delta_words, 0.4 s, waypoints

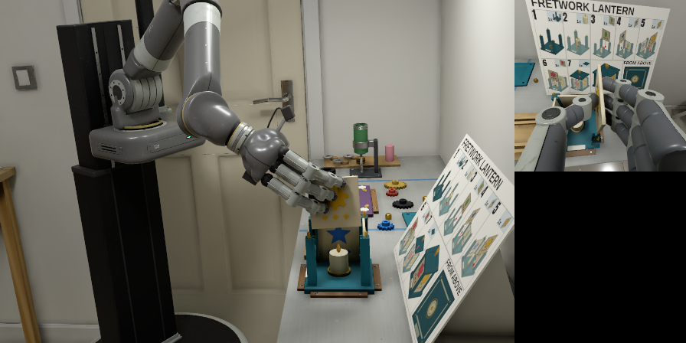R 104 359 1051, 81 54 -24, -24 -5 -97, 0, tips 0 -13 176, 30 9 178, 0 9 178, -30 10 177. Base. Camera 568, -2 28 96, 100 7 0

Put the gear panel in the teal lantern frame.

R down 13 away 1 tipright 1t500522489i500488495m500489495r500488494 B500500500
